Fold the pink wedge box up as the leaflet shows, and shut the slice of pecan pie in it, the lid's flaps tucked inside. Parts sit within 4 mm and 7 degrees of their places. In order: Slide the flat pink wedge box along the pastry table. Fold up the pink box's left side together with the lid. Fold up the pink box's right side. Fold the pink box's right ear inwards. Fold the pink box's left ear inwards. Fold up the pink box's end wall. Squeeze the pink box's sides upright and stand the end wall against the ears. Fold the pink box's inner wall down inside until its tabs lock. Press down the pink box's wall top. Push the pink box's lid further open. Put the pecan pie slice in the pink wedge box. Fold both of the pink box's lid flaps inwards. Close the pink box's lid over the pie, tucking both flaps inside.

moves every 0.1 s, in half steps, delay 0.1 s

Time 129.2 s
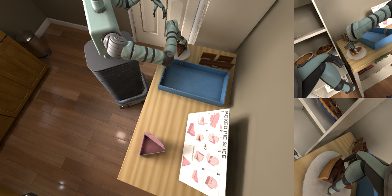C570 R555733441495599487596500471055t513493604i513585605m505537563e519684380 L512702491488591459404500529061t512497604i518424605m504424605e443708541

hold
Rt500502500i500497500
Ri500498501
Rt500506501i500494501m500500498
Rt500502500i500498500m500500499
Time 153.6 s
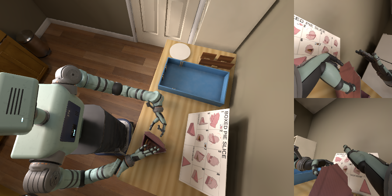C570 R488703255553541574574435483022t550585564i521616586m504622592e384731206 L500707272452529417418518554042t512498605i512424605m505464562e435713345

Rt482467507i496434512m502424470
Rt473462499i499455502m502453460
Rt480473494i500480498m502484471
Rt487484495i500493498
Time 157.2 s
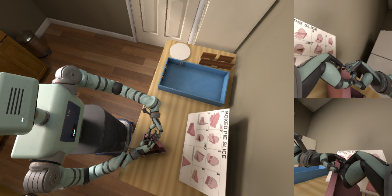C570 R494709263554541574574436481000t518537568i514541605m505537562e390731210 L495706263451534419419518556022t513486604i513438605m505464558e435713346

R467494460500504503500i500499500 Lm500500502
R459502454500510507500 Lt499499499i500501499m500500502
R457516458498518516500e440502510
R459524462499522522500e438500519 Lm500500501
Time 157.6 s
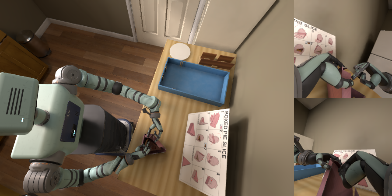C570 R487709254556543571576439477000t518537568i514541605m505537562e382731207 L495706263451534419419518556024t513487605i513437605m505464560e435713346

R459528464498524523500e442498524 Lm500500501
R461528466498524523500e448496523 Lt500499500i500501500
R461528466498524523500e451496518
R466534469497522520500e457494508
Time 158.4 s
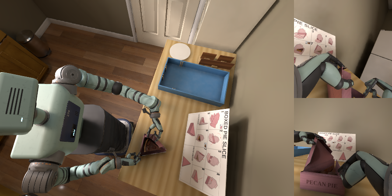C570 R474725241559561553580461455000t518537568i514541605m505537562e361729211 L495706263451534419419518556025t513488604i513436605m505464561e435713346

hold
hold
hold
R496512499500498500500e499498482
R497526498500496500500e500494467 Lt499499500
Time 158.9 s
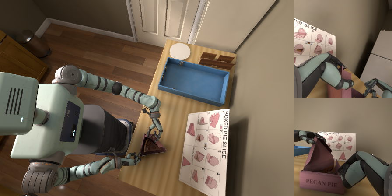C570 R474725241559561553580461455000t518537568i514541605m505537562e361729211 L495706263451534419419518556025t513488604i513436605m505464561e435713346

R497518498e501496476 L497498500501498498500t500499500i500501500
L496500499t500498500m500500501
Lt500493499i500506499m500499500
Ri500499500 L497500498503498500500t499491499i500509499m500500497
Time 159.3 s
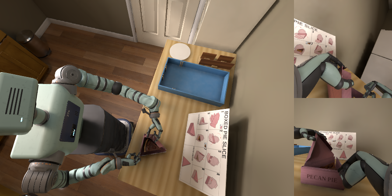C570 R473728241559561554581460456000t518537568i514541605m505537562e360728206 L494706263452534419419519556025t514488604i513436605m505464561e435713346

R501504498 L496502495504498498500t499491499i500510499m500500497
Ri500499500 L495502494504500498500t499497500i500504500m500500497
Ri500499500 L495500494505500496500t499496500i500504500m500500497
L495500494506500495500t499496500i500504499
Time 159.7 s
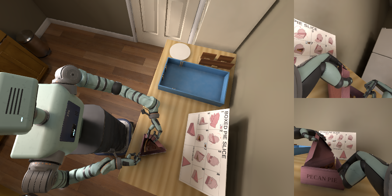C570 R473728241559561554581461456000t518537568i515540605m505537562e361728206 L494707262453537420419518556017t514482604i513441605m505463558e435713346

R500504500 L490500487514500488500t499494500i501506499m500500498
L484500478524500481500t499494499i501507499m500500498
L480500473528500479500t499494499i501507499
L480502473528500479500t498499499i500502499m500499498
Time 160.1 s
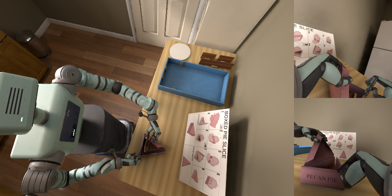C570 R473728241559561554581460456000t518537568i515540605m505537562e361729206 L492708259457550425420519558013t514479604i513444605m505463556e436712347

Ri499500500 L481504476530502480500t499498500i500502500m500499500
L481506476530502480500m500500501
L481510476528502479500m500500502
L484512475528500479500t499497500
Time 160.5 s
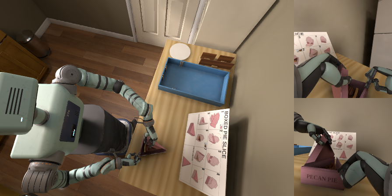C570 R473728241559560554581460456000t518537568i514540605m505537562e361729206 L488710254466571439424518562012t513478604i513445605m505463555e439709347

L484514478530500480500i500503499m500500502
L484514478530502480500
L486518479528502479500t499499500i499502500m500500502
L487520480528500479500i500501500
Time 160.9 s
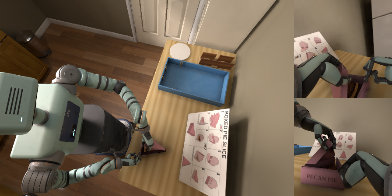C570 R473728241559560554581460456000t518537568i514540605m505537562e361729206 L485714250478587457427515567010t513477604i513446605m505463557e443706344

L486520482530500480500m500500502e521474486
L488522483529500482500t500499500i500499500m500500502e524470485
L491524486527500480500e520472483
L491524488528502479500m500500502e521472478
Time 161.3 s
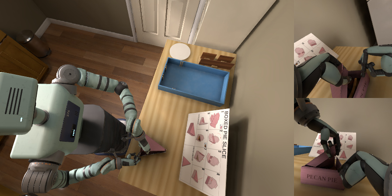C570 R473728241559560554581460456000t518537568i514540605m505537562e361728206 L483719247493597477429511569011t513478605i513445605m505463559e446701340

L493524490530502480500t500499500e515476474
Ri500499499 L494524491529500482500e506488469
L496514495517500488500m500500501e503494480
L498504499505500496500t499499499
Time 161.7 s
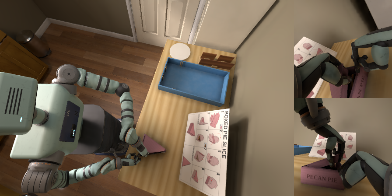C570 R473728241559560554581460456000t518537568i514541605m505537562e361728206 L481725245508600499431506572012t514479605i513444605m506463560e449697334

Ri499502501
hold
Ri499501500 L500496500502500501500t499499500
Ri500497499 L500494497508500509500
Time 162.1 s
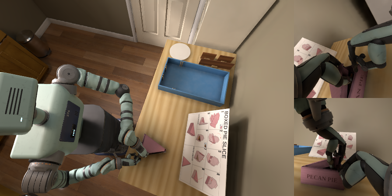C570 R473728241559560554581460456000t518537568i514541605m505537562e361728206 L481726245510600501431506572013t514479604i513444605m506463561e450697333

L501492496515500516500t500501500i500499500
Ri500499500 L500492497513500512500t500502500i500498500
Ri500497499 L498494499506500505500t500499500i500500499
L500496500t500499500i500500499
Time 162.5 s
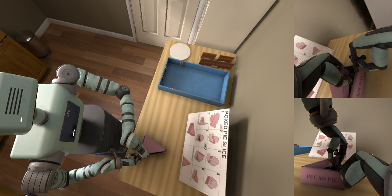C570 R473728241559560554581460456000t518537568i514540605m505537562e361728206 L481725244502600509431495572016t514481605i513443605m506463561e451693329

L500494500t499502500i500498500
Lt499508499i500490500
L499498502498500499500t498504499i499494500m500500501
L499498502t498508499i500490500m500500502
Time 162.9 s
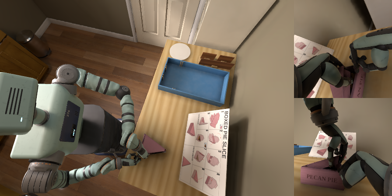C570 R473728241559560554581460456000t518537568i514540605m505537562e361728206 L481725244501600510431494572021t514484605i513439605m506463561e451693329

L499498502498500499500t498503500i499494500
Lt500507500i500489500m499500502
L497498500498500499500t500502500i500494500
Lt500506500i500493500
